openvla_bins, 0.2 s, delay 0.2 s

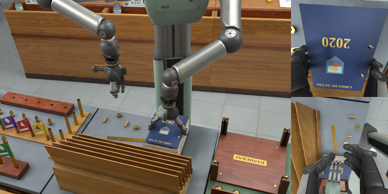R -130 -23 1494, 6 79 61, 15 -62 77, 20, tips 0 -20 145, 23 18 146, 0 18 147, -23 19 147. L 103 146 1521, 3 76 65, 94 20 -28, 126, tips 0 82 141, 23 -81 142, 0 -81 142, -23 -80 142. Base. Camera 1165, -6 -78 -62

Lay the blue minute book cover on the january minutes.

128 128 128 128 128 128 41 128 128 128 128 128 128 128 128 128 128 128 128 128 128 128 128 128 128 255 128 129 128 128 128 128 128 128 128 128 129 129 128 128 128
